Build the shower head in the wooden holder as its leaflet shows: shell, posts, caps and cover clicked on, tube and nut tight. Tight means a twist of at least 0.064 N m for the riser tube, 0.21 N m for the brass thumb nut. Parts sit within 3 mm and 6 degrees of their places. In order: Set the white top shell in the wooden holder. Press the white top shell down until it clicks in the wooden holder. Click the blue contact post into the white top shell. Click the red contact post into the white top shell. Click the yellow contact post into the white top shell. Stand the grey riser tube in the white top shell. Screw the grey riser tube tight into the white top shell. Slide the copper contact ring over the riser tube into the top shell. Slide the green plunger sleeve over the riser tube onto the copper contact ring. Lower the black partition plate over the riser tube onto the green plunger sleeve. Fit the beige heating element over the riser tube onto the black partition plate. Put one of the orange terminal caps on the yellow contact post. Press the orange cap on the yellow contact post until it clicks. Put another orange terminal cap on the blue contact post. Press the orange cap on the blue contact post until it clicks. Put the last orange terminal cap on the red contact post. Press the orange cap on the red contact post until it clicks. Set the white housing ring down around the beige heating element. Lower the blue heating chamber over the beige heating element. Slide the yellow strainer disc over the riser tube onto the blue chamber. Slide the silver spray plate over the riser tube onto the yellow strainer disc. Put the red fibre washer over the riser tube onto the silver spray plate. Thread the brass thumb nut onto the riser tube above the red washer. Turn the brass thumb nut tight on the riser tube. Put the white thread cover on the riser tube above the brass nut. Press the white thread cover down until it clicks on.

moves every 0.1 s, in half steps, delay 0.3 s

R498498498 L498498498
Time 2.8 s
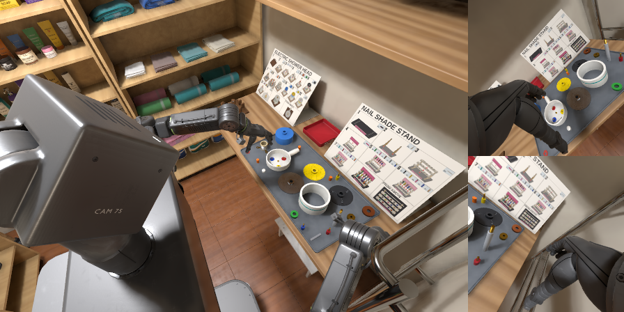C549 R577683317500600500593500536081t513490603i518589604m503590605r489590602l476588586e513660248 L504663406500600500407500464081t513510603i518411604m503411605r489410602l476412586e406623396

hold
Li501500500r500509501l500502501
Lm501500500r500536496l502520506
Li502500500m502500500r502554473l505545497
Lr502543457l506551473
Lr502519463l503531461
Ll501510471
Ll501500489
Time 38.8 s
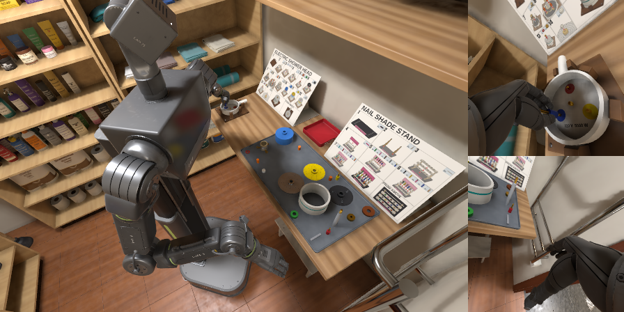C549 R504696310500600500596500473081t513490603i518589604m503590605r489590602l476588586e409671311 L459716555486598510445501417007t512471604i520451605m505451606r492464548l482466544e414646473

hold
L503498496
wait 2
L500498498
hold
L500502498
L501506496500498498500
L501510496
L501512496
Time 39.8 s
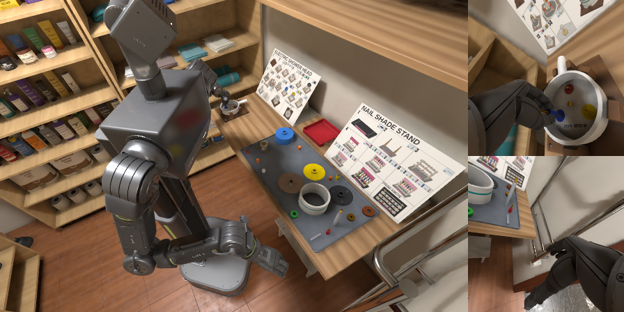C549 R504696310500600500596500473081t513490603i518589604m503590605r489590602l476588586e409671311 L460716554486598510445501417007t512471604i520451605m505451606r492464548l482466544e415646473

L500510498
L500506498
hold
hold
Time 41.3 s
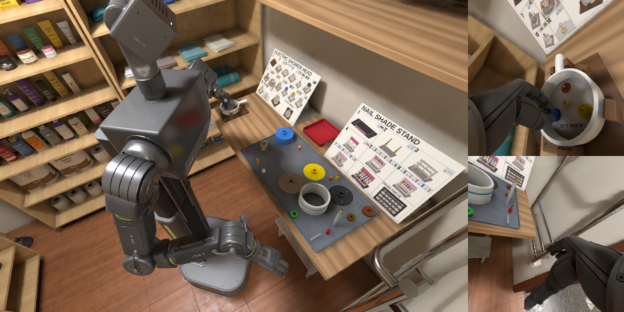C549 R504696310500600500596500473081t513490603i518589604m503590605r489590602l476588586e409671311 L460719554487599510445501416005t513469604i520452604m505451605r492464548l482466544e416648472

L498522498t502480492i498509497m499512494r500499499
L498522498t503477490i498510496
Lt503477490i498511496m499514493
L498512498t503476489i498510496m499513494
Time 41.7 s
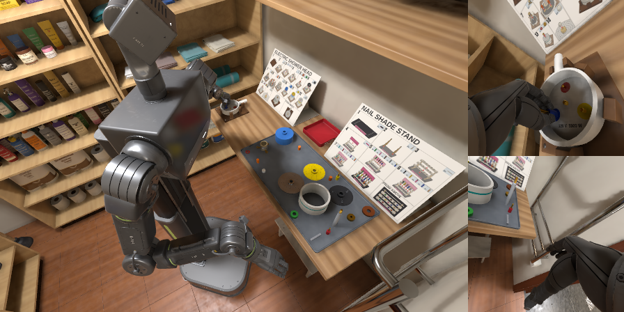C549 R503696310500600500596500473081t513490603i518589604m503590605r489590602l476588586e409671311 L460720554487599511445502416006t512469604i520452604m506451605r491464547l481465543e417648473

L498506498
L500500498
L500494498
L500494498
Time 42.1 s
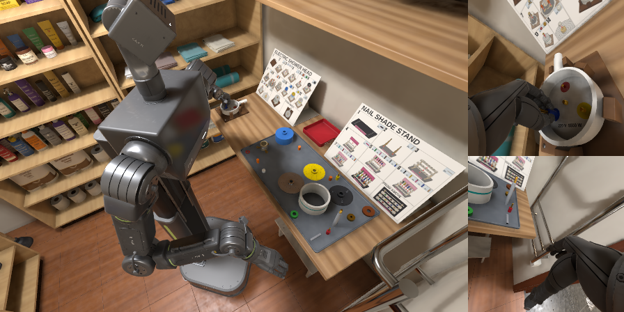C549 R503696310500600500596500473081t513490603i518589604m503590605r489590602l476588586e409671311 L460720554487599511445502416005t512469604i520453604m506450605r491464547l481465543e417648473

hold
hold
Lt502483493i498506497m499510495
Lt502481492i498508497m498511494
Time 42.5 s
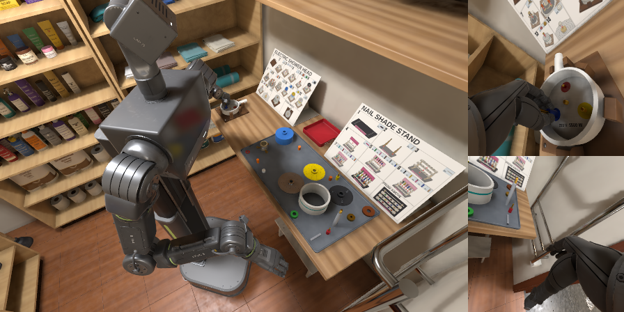C549 R504696311500600500596500473081t513490603i518589604m503590605r489590602l476588586e409671311 L460719554487599510445501416005t512469604i521453605m506450606r491464547l481465543e416648472

Lt503478491i497509497m498513494
Lt503476489i497511496m499514493
L500494498
L500492498
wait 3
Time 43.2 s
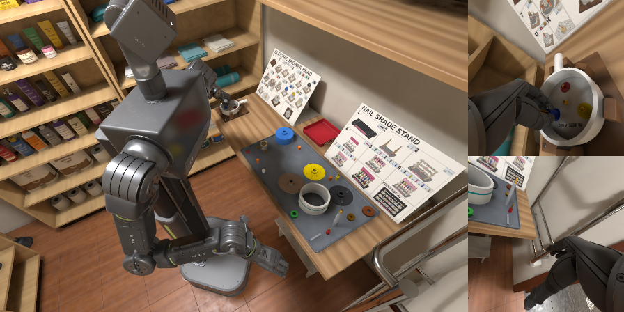C549 R504696310500600500596500473081t513490603i518589604m503590605r489590602l476588586e409671311 L460719554487599510445501416005t512469604i519452605m505451606r491464547l481465543e416648472

Lt501487496i499506498m499507497
Lt500501500i500501500m500501500
Li500499500m500499500
Lt500501500i500498500m500498500
Lt500501499i499498499m500498499
Lt500502499i500497499m500498499
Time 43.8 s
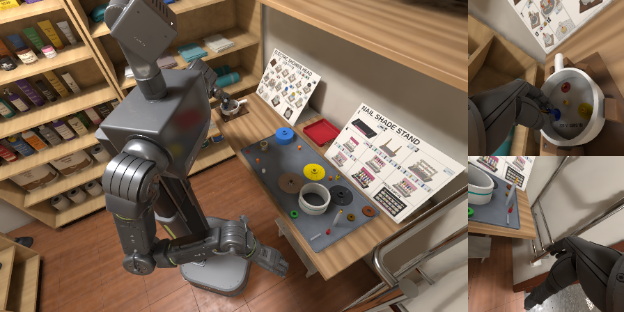C549 R504696310500600500596500473081t513490603i518589604m503590605r489590602l476588586e409671311 L460719554487599510445501416008t512471605i520451605m506449606r491464547l481465543e415648472

Lt500505500i500495500m500496499r500502502l501502502
Lm500497500r500501503l500501502
Li500498501m500499500r500502506l500502505
Lr500500504l500500503
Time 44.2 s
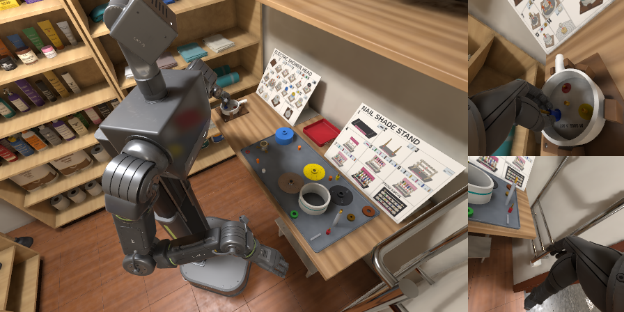C549 R504696310500600500596500473081t513490603i518589604m503590605r489590602l476588586e409671311 L460718554487599510445501416012t512472604i519449605m506447606r491464547l481465543e415647472

L500488498r500500502
L500468498r500500502l501500501
L509442491500502500500l500500501
L524418479500508500500l500500501e473484490
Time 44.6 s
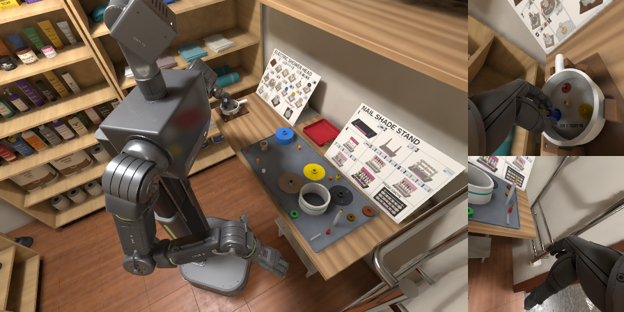C549 R504696310500600500596500473081t513490603i518589604m503590605r489590602l476588586e409671311 L460718554487599510445501416019t512476604i520445606m506445606r491465552l481466547e415647472

L551408460500516500500r500500502l500500501e479494482
L583412436500526500500e494516475
L607424416500532500500t500501500i500499500m500499500e505524479
L621436402500536502500r500501500l501500501e512520488
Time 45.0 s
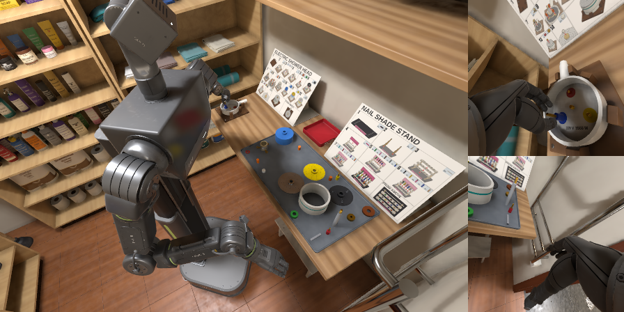C549 R504696310500600500596500473081t513490603i518589604m503590605r489590602l476588586e409671311 L461711553487599510444501417019t512477604i520445606m506445606r491466554l482466548e412645472

L626448395500540502500
L625454388500542500500
L624460384498544500500l500501501
L621462380498544500500
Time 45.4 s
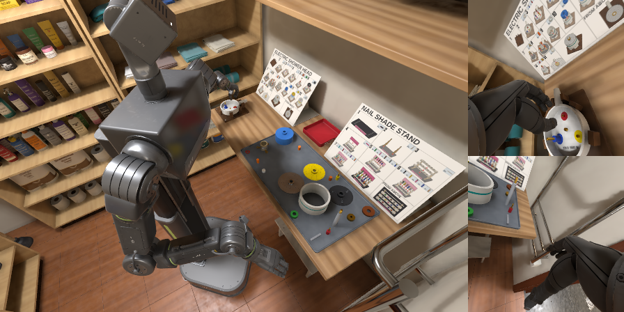C549 R504696310500600500596500473081t513490603i518589604m503590605r489590602l476588586e409671311 L477697541488598513432501427020t512477604i520444606m506444606r491466555l482467549e412648468

L617466375498544500500
L616468373498544500500
L612470368498544500500
L609474366498546500500
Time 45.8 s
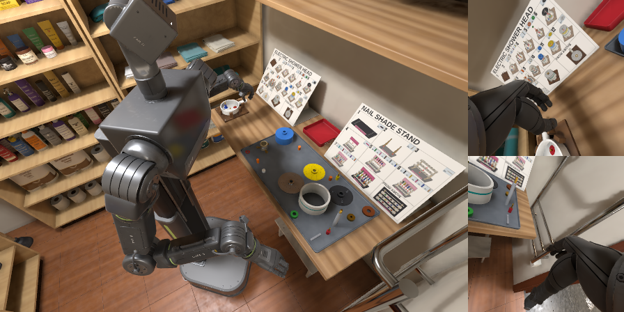C549 R504696310500600500596500473081t513490603i518589604m503590605r489590602l476588586e409670311 L500689520491598516414501448021t512477604i520444606m506444606r491467555l482467550e417650471

L603476363498546500500
L600476358498546500500
L594478355498546498500e585492552
L591480353500548498500e594484558
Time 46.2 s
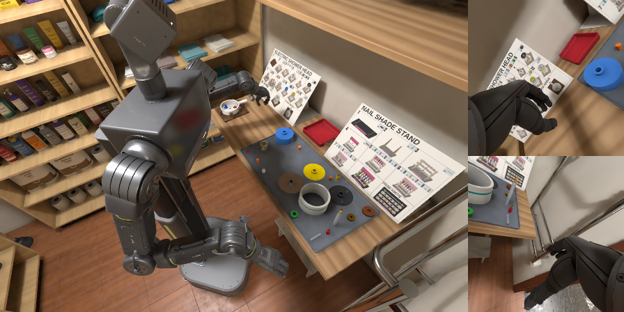C549 R504696310500600500596500473081t513490603i518589604m503590605r489590602l476588586e409670311 L517685501495598517405500468021t512477604i520444606m506444606r491467555l482467550e424652474

L583484349500548500500e607468564
L577486346498548500500e619472552
L572488343498548500500e632464546
L566490340498546500500e636478522
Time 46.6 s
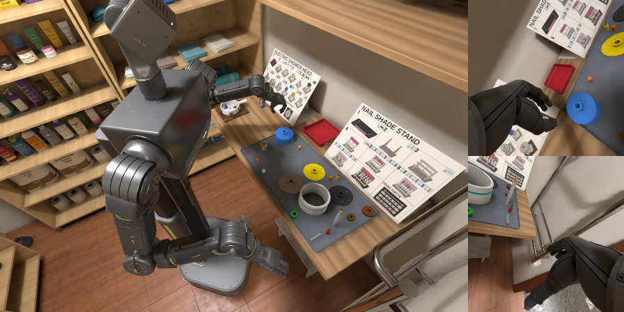C549 R504696310500600500596500473081t513490603i518589604m503590605r489590602l476588586e409671311 L533682478500598518400501494021t512477604i520444606m506444606r491467555l482467550e438652482

L562492340498546500500e641480504
L556494339498546500500e635496477
L551496336498548500500e627510454
L547498335498548500500e620518436
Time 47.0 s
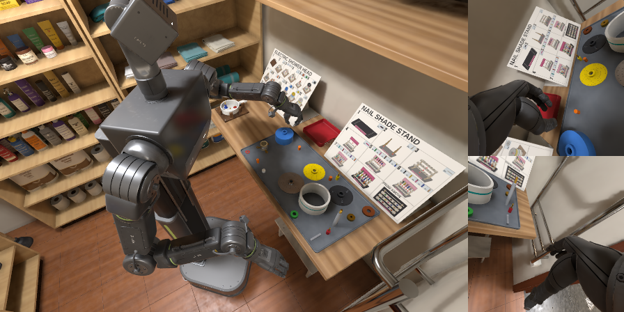C549 R504696310500600500596500473081t513490603i518589604m503590605r489590602l476588586e409671311 L546680452504598518402500521021t512477604i520444606m506444606r491467555l482467550e459648489

L541502334498546500500e608526418
L537504332498546498500
L530508329498546498500
L526512328498546498500
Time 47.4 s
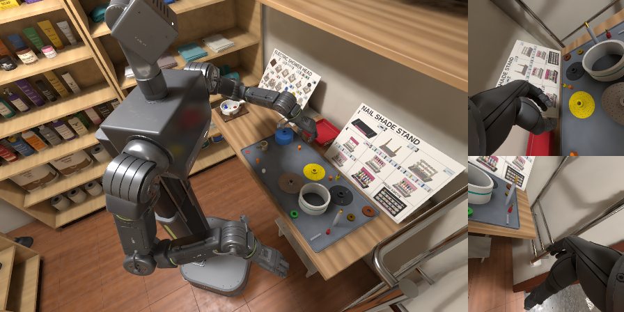C549 R504696310500600500596500473081t513490603i518589604m503590605r489590602l476588586e409671311 L557680422508598516413499549021t512477604i520444606m506444606r491467555l482467550e486650479

L520516327498546498500
L515522328498544498500
L511530330500544498500
L507540333500542498500
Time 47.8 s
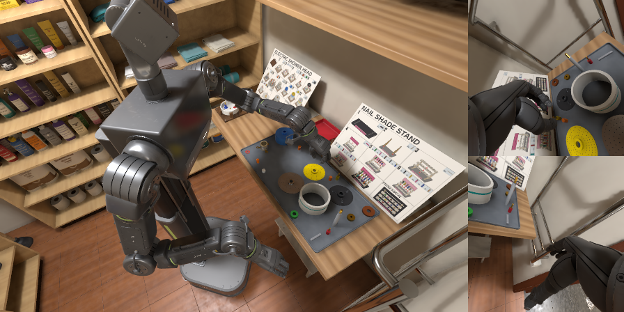C549 R504696310500600500596500473081t513490603i518589604m503590605r489590602l476588586e408671311 L562682394512598514428499569021t512477604i520444606m506444606r491467555l482467550e499655460

L501556340498540498500
L498574350498538498500
L496592376498530498500
L496606414498522498500
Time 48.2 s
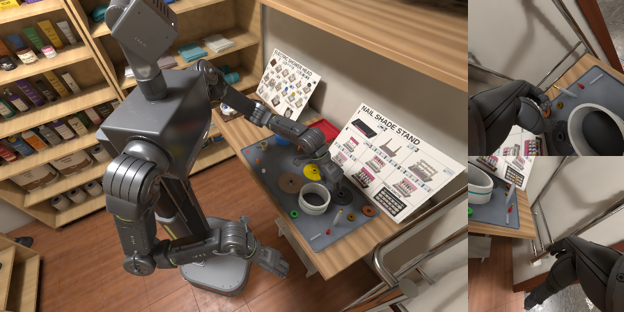C549 R504696310500600500596500473081t513490603i518589604m503590605r489590602l476588586e408671311 L565687365515598511447499585021t512477604i520444606m506444606r491467555l482467550e507656439

L496604451
L495586479
L497558495
hold
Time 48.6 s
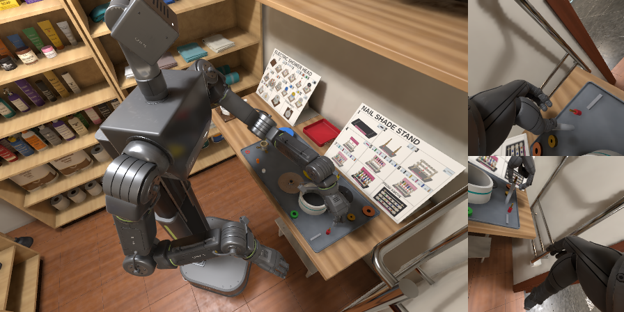C549 R504696310500600500596500473081t513490603i518589604m503590605r489590602l476588586e408671311 L565701347517598508461499592021t512477604i520444606m506444606r491467555l482467550e508656427

L498512502
hold
hold
hold
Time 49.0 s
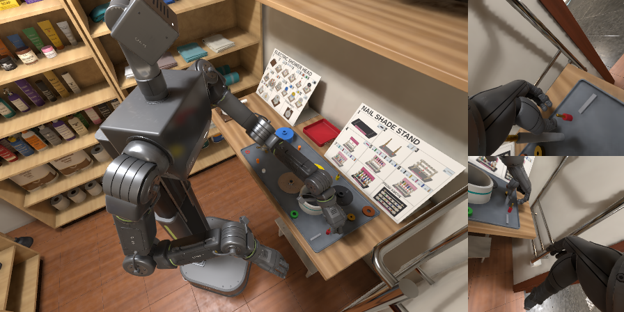C549 R504696310500600500596500473081t513490603i518589604m503590605r489590602l476588586e408671311 L565712344518598507463500593021t512477604i520444606m506444606r491467555l482467550e506657422

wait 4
L497498506
hold
hold
hold
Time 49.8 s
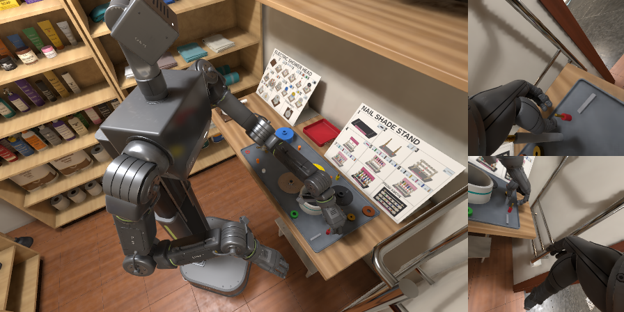C549 R504696310500600500596500473081t513490603i518589604m503590605r489590602l476588586e408671311 L565713344518598507463500593021t512477604i520444606m506444606r491467555l482467550e506658422

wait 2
Le489506490
Le479514480
Le470520475
hold
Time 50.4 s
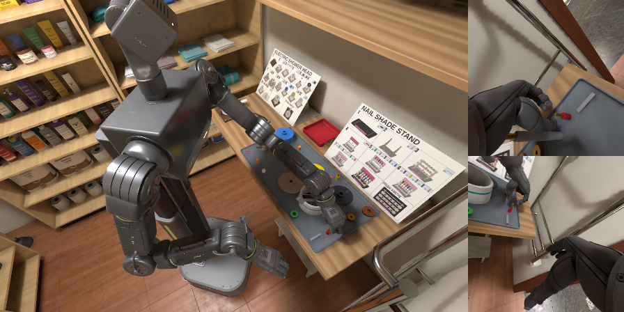C549 R504696310500600500596500473081t513490603i518589604m503590605r489590602l476588586e408671311 L564713344518598507463500593021t512477604i520444606m506444606r491467555l482467550e506658422

hold
hold
hold
L500502502
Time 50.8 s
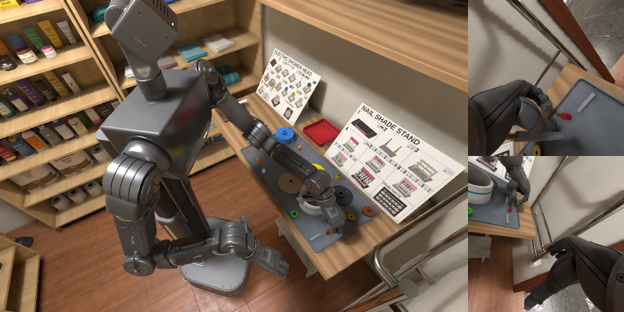C549 R504696310500600500596500473081t513490603i518589604m503590605r489590602l476588586e408671311 L564713344517598507463500593021t512477604i520444606m506444606r491467555l482467550e502660419

L498516500
L498532500
L498546500
L498550500
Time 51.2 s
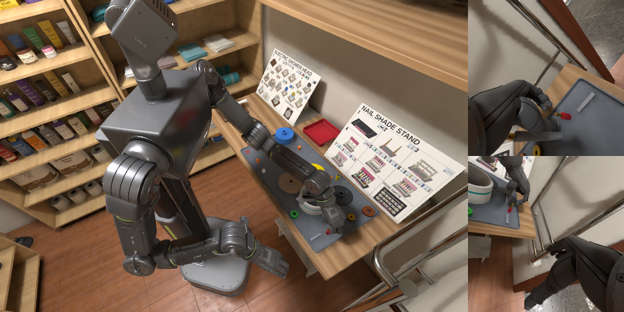C549 R504696310500600500596500473081t513490603i518589604m503590605r489590602l476588586e408671311 L564714344518598507463500593021t512477604i520444606m506444606r491467555l482467550e501661419

L498542500
L498532502
hold
L498508502
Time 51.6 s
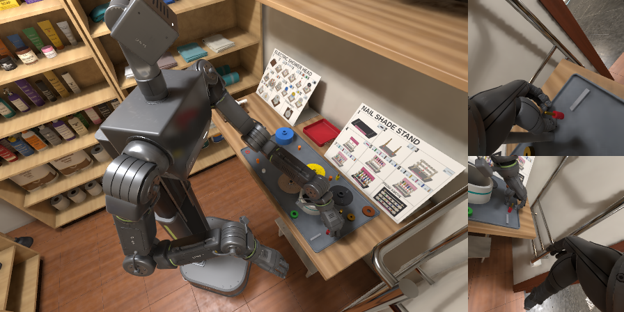C549 R504696310500600500596500473081t513490603i518589604m503590605r489590602l476588586e408671311 L564721344518598507463500593021t512477604i520444606m506444606r491467555l482467550e501660417

hold
Lt500497500i500504500m500504500
Lt500495500i500506500m500506500
Li500506500m500506500
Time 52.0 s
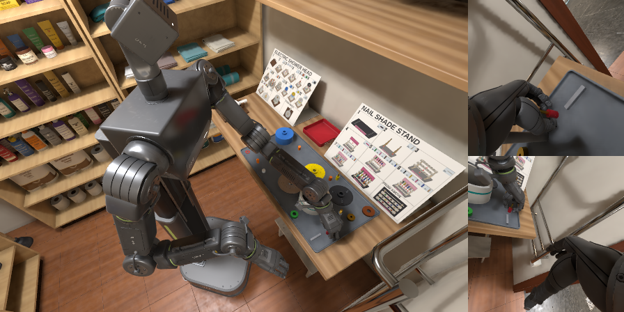C549 R504696310500600500596500473081t513490603i518589604m503590605r489590602l476588586e408671311 L564724344518598507463500593021t512477604i520444606m506444606r491467555l482467550e501660415

Lt500495500i500506500m500506500
Lt500496500i500506500m500506500
Lt500501500i500507500m500501500
Lt501496499i500503499m499503498
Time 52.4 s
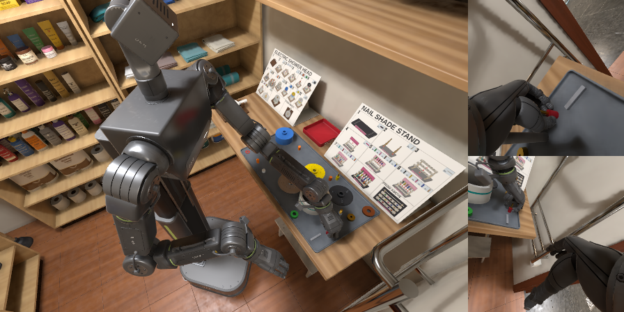C549 R504696310500600500596500473081t513490603i518589604m503590605r489590602l476588586e408671311 L564724344518598507463500593011t512473604i520450606m506450606r491467555l482467550e501660415

Lt501491497i499503498m499504497r500499499l500500498
Lt501492498i499501498r500500497l501500498
Lm500503499l501500498
Lr500500498l501500498
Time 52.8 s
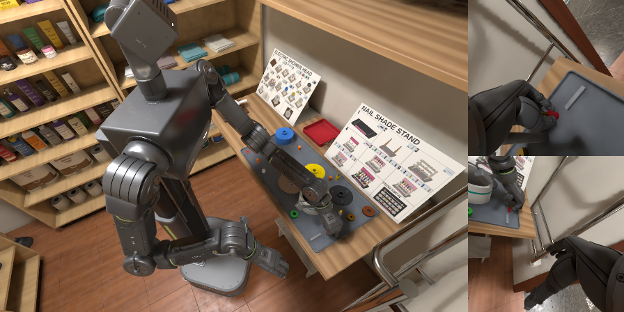C549 R504696310500600500596500473081t513490603i518589604m503590605r489590602l476588586e408671311 L564724344518598507463500593008t512474605i520455606m505452606r491467555l482467550e501660415

Lm500502499r500499498
hold
hold
L498482502i499504499m500504499r500499499l500499499
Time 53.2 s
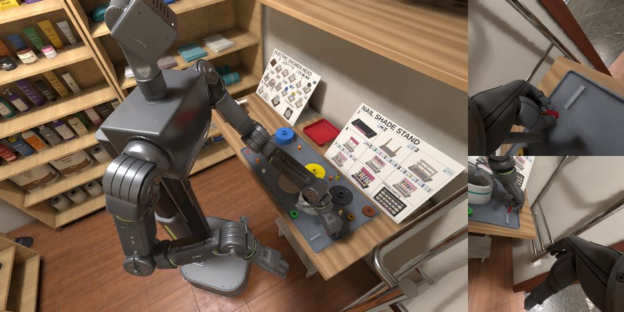C549 R504696310500600500596500473081t513490603i518589604m503590605r489590602l476588586e408671311 L564724344518598507463500593008t513472605i520453606m505451606r492466552l483467548e501660415

L498460502
L498428502
L499400504
L501372516t500494498r500500499l500500499
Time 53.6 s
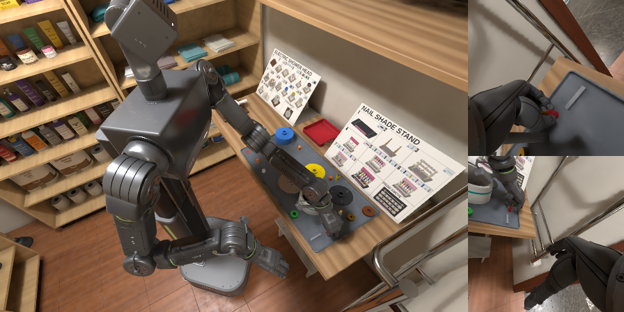C549 R504696310500600500596500473081t513490603i518589604m503590605r489590602l476588586e408671311 L564723344518598507463500593008t513472605i520453606m505451606r492465551l482467547e501660415

L502358537t500493498m500504498e533484560
L504370578500496500500t500492498r500500498l500499499e541474598
L502394616500492502500l500499499e529476622
L499424648502488502500r500499499
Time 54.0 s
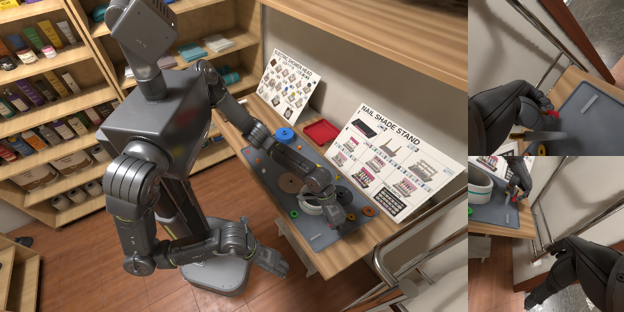C549 R504696310500600500596500473081t513490603i518589604m503590605r489590602l476588586e408671311 L565706345518598507463501593008t513472604i520453606m505451606r492465550l482466546e501660420

L496442663502484502500i499504498l500500499
L493458669502482502500
L491468671500478502500
L487476672500472500500
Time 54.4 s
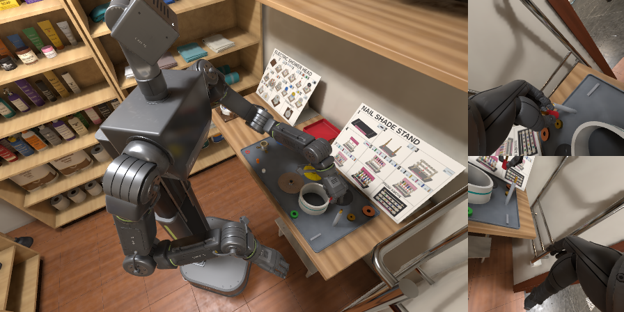C549 R504696310500600500596500473081t513490603i518589604m503590605r489590602l476588586e408671311 L565688367518598508457501590007t513472605i520453606m505451606r492464549l482465544e505657444

L482480673502468500500
L476484672502464500500
L472488672502460502500
L466490671502456502500
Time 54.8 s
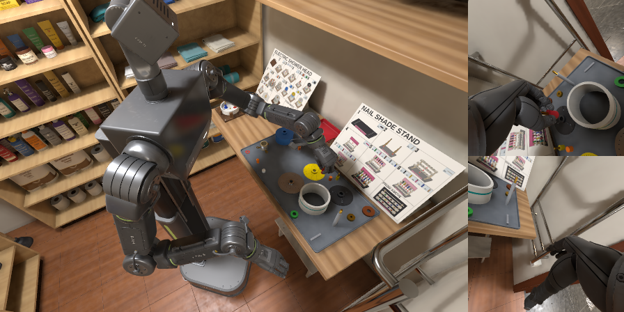C549 R504696310500600500596500473081t513490603i518589604m503590605r489590602l476588586e408671311 L563683396516598510444501583007t513472605i520453605m505451606r492464549l482466544e496653467

L463492668502452500500
L457496667502446500500e405432590
L453498665502442500500e397442573
L448502660502440500500t499492497e391462547
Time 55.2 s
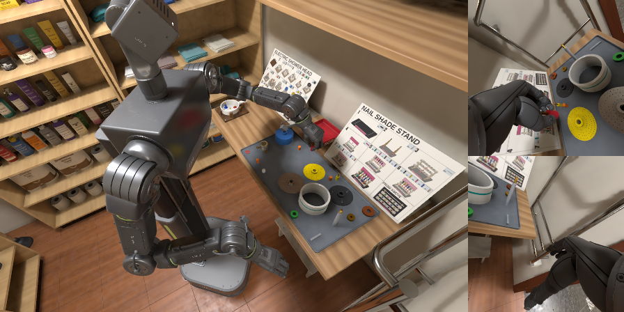C549 R504696310500600500596500473081t513490603i518589604m503590605r489590602l476588586e408671311 L559682421513598513428501569007t513472605i520453605m505451606r492464549l482466544e486647482

L445502653504438501500
L442506645504436501500
L441506640504434501500
L440508634504434501500
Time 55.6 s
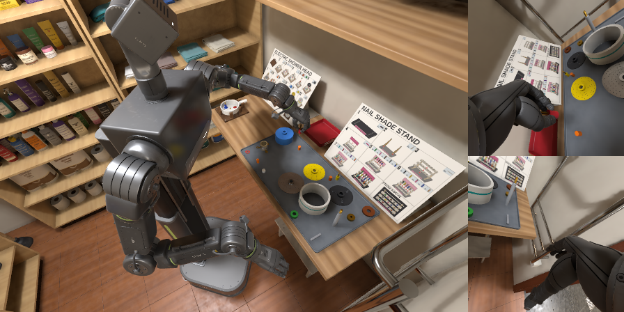C549 R504696310500600500596500473081t513490603i518589604m503590605r489590602l476588586e409671311 L550682451508598516408501539007t512472604i520453605m505451606r492464549l482466544e464637496

L437510630504434501500
L438512622504434501500
L437512615502434500500
L436514609502434502500
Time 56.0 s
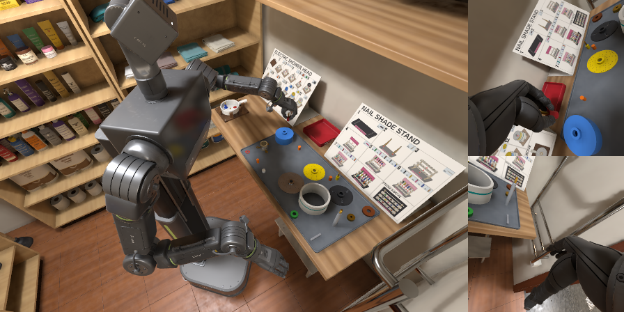C549 R504696310500600500596500473081t513490603i518589604m503590605r489590602l476588586e409671311 L540683473501598518400501503007t511472604i520453605m505451606r492464549l482466544e447639494

L435514605502434502500
L435514601502434502500e460518471
L434516597502434500500e468518473
L434518593504434501500
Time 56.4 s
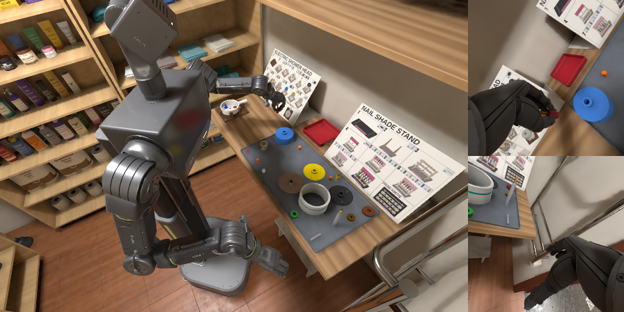C549 R504696310500600500596500473081t513490603i518589604m503590605r489590602l476588586e409671311 L531685490495598517404500471007t511472604i520453605m505451606r492464549l482466544e438643490

L433518590504434501500
L433518587502434502500
L432520584502434502500t501492498i500503499m500505497e493516481
L432520580502434502500e493490505
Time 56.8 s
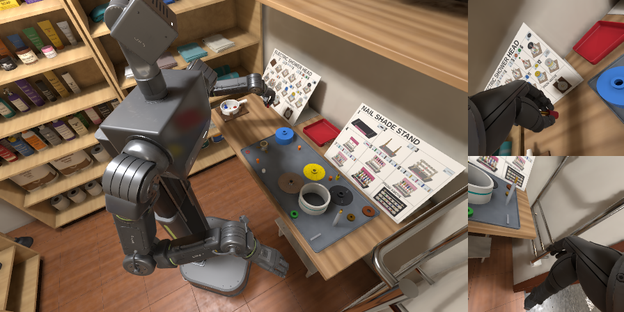C549 R504696310500600500596500473081t513490603i518589604m503590605r489590602l476588586e409671311 L519688508488598514425500434007t511472604i520453605m505451606r492464549l482466544e431647484

L432522580502434500500e493446541
L433522578502436500500e495414566
L431522576502436500500e505404570
L431522574502436502500e514412561
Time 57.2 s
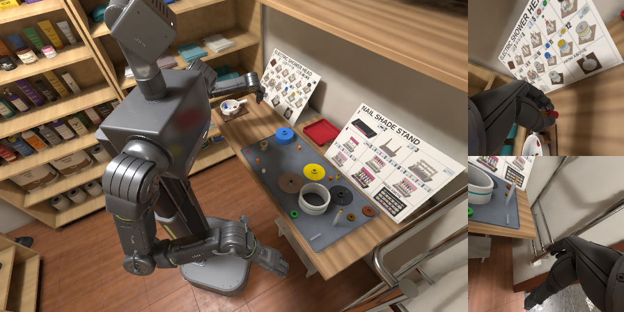C549 R504696310500600500596500473081t513490603i518589604m503590605r489590602l476588586e409671311 L510691520483598509450500413007t512472604i520453605m506451605r492464549l482466544e430648482

L432522570502436502500e521428548
L433526566502436500500e525446536
L433528566502436500500e528462527
L433532564500436500500e529480519
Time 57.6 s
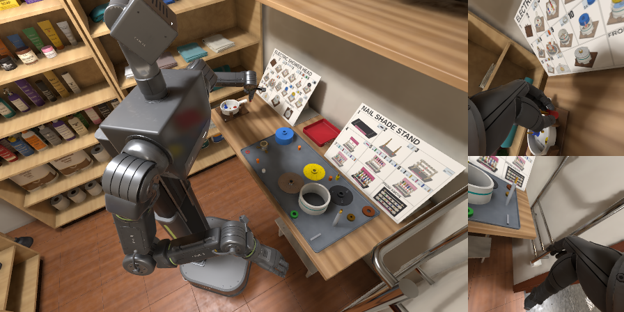C549 R504696310500600500596500473081t513490603i518589604m503590605r489590602l476588586e409671311 L498695532481598503485500401007t512472604i520453605m506451605r492464549l482466544e430634493

L431536562500436500500e532494513
L432544560500436500500t502492498m499505499
L434550556502438502500
L446558544502450502500
